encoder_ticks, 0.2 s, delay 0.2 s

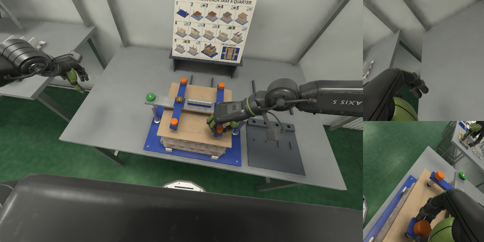R joints 105 53 -124 126 -78 32 153, 340 -108 948, 0 1 -100, 7 100 1, 20, tips 15 30 124, 23 63 125, 6 66 125, -10 43 56, -22 42 51. L joints 109 85 -116 111 -122 59 -124, 463 445 995, 1 1 -100, -94 -33 -1, 51, tips 15 -14 124, 24 -80 125, 6 -80 125, -10 -40 66, -21 -39 60. Torso joints 459. Base. Camera 89 8 1412, 50 5 -86, 10 -99 0
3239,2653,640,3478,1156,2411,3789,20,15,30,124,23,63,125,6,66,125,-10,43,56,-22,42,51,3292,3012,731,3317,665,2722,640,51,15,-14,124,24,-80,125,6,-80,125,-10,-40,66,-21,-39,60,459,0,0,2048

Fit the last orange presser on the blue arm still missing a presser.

3249,2657,648,3482,1166,2423,3789,37,14,18,124,24,75,125,6,78,125,-10,42,58,-21,41,51,3292,3012,731,3317,665,2722,640,51,15,-14,124,24,-80,125,6,-80,125,-10,-40,66,-21,-39,59,459,0,0,2048
